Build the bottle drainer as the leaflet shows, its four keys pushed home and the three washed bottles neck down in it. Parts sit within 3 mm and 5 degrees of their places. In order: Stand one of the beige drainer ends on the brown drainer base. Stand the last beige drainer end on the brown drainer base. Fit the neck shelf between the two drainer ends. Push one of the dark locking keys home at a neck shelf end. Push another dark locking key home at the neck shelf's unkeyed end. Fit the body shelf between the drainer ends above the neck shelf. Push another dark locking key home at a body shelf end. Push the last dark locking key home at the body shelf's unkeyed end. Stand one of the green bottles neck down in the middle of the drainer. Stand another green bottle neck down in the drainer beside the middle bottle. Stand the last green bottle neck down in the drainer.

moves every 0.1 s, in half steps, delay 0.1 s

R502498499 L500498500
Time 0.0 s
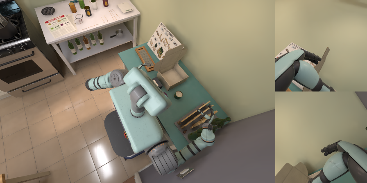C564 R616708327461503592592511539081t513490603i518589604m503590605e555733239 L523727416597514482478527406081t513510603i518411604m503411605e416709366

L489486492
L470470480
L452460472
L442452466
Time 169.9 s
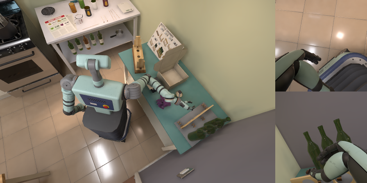C564 R617749342585541532539491408024t513521604i517558605m504557605e530758402 L367887372579562500561422487081t513510603i518411604m503410605e354775337

R551564439486476545500
R545558445487482542500
R534542458491488533500
R521524472494492522500
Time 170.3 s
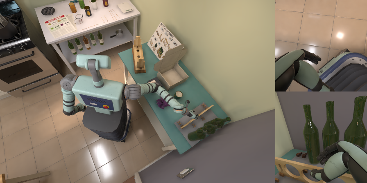C564 R626763331564567539554497416024t513521604i517558605m504557605e542758388 L367887372579562500561422487081t513510603i518411604m503410605e354775337

R508510486495496512500
hold
hold
hold
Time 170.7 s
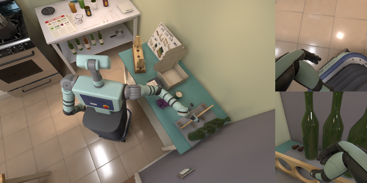C564 R629768327555574539557500418024t513521604i517558605m504557605e546757383 L367887372579562500561422487081t513510603i518411604m503410605e354775337

hold
R500496500
R501500497499502498500
R501510490499504498500
R508518493
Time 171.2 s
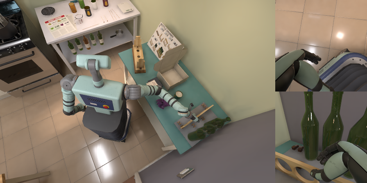C564 R629768327556574538556499417024t513521604i517558605m504557605e546758382 L367887372579562500561422487081t513510603i518411604m503410605e354775337

R516524505500502500500
R518524511
R513518511
R510512510
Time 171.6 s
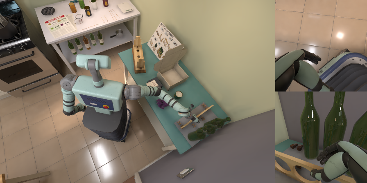C564 R633774328556574537555500417024t513521604i517558605m504557605e544760381 L367887372579562500561422487081t513510603i518411604m503410605e354775337

R509510509
R507508505
hold
hold
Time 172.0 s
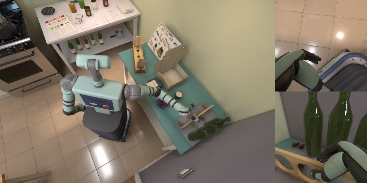C564 R635777329556574537555499417024t513521604i517558605m504557605e544761381 L367887372579562500561422487081t513510603i518411604m503410605e354775337

Rt500503500i500497500m500497500
Rt500505500i500495500m500495500
hold
Rt500505500i500495500m500495500
Rt500504500i500495500m500495500
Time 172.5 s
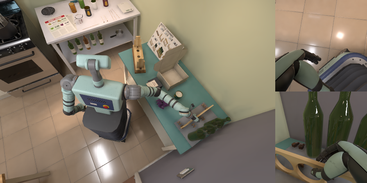C564 R635777329556574537555499417015t513525605i517553605m504553605e544761381 L367887372579562500561422487081t513510603i518411604m503410605e354775337

Rt500504500i500495500m500495500
Rt500504500i500495500m500495500
Rt500505500i500494500m500495500
Rt500502499i500499499m500499499
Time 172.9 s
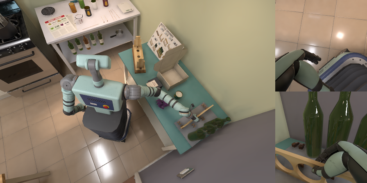C564 R635777329556574537555499417008t513528605i518548606m504548606e544761381 L367887372579562500561422487081t513510603i518411604m503410605e354775337

Rt500508497i500495498m500498498
Rt501515494i500492496m500496497
Rt502519492i499489495m500494497
R498494501t502517493
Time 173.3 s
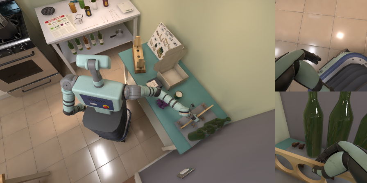C564 R635777329556574537555499417006t513530604i518547605m503548605e544761381 L367887372579562500561422487081t513510603i518411604m503410605e354775337

R498482501
R497466499t502516494
R497450499
R496434500
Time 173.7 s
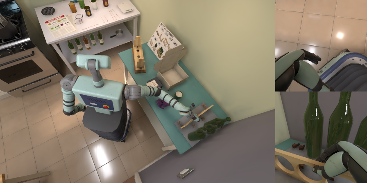C564 R635773329556574537555499417005t513530604i517547605m503548605e546758382 L367887372579562500561422487081t513510603i518411604m503410605e354775337

R496424500
R498416501
R497416499
R497420499
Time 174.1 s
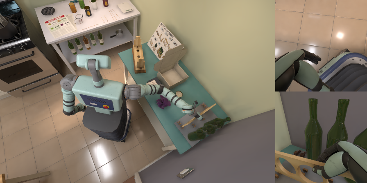C564 R635756329556574537555499417005t513530604i517547605m503547605e552748384 L367887372579562500561422487081t513510603i518411604m503410605e354775337

R497436499
R497454499
R497474499
hold
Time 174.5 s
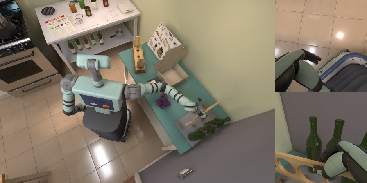C564 R635745329556574537555499417005t513530604i517547605m503547605e555742385 L367887372579562500561422487081t513510603i518411604m503410605e354775337

hold
hold
hold
hold
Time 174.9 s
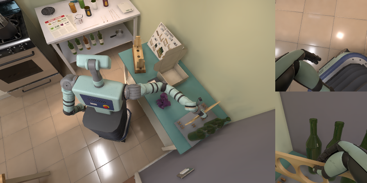C564 R635745329556574537555499417005t513530604i517547605m503547605e555742385 L367887372579562500561422487081t513510603i518411604m503410605e354775337

R497496502
hold
hold
hold
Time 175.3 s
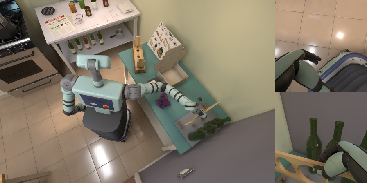C564 R635745329556574537555499417005t513530604i517547605m503547605e555742385 L367887372579562500561422487081t513510603i518411604m503410605e354775337

R497466502498500497500
R494436506495500496500
R489414509493500495500e510472506
R485398513491500491500
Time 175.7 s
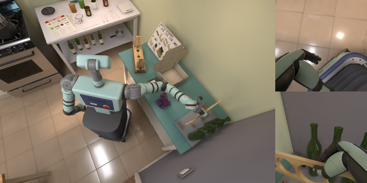C564 R634736330558574535555496417005t513530604i517547605m503547605e557738386 L367887372579562500561422487081t513510603i518411604m503410605e354775337

R481392520489500488500
R475396525487498489500
R468400534486498487500
R463404541483500486500e493488520
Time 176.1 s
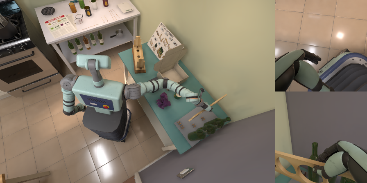C564 R631716334562573529555485418005t513530604i517547605m503547605e558732389 L367887372579562500561422487081t513510603i518411604m503410605e354775337

R458410549482500485500e489498522
R452418554482498485500e485502527
R446428563481498483500t501516494i500489496
R441434567479498482500
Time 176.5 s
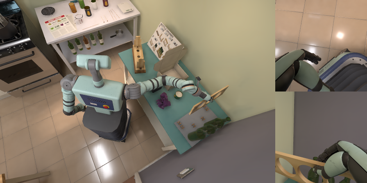C564 R620694346571568518552466422005t513530604i517547605m503547605e554731396 L367887372579562500561422487081t513510603i518411604m503410605e354775337

R439442571479494482500
R435450573479492482500
R435458576480492481500e472530520
R433464577480492481500e473534513
